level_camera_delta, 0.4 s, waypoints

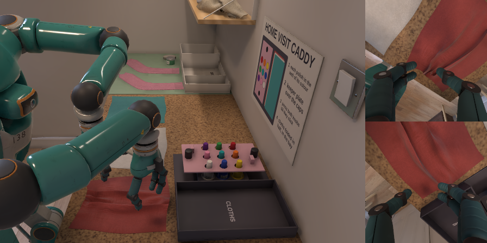R -73 550 538, 1 100 1, 53 -1 85, 53, tips 0 -38 146, 12 32 147, -12 31 147. L -220 551 628, 0 100 1, 62 0 -78, 39, tips 0 29 145, 12 -27 146, -12 -27 146. Base. Camera 1411, 1 52 85, 100 -3 0

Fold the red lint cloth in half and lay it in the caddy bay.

R481503485500534501487t500509499i500497499m500497499 L515502516499466500505t500502500i500496501m500498500 B500500500
